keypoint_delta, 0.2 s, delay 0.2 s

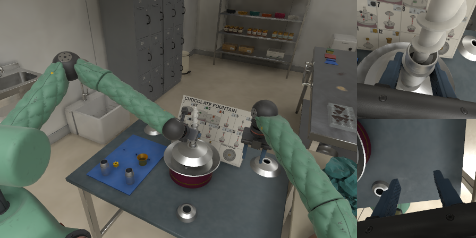R 310 614 695, 0 100 1, 93 0 -38, 54. L 90 635 877, 46 57 68, 83 0 -56, 42. Base. Camera 885, 2 54 84, 100 -3 0

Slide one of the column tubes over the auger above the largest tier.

R500500500 L500519500492501505509501494 B500500500
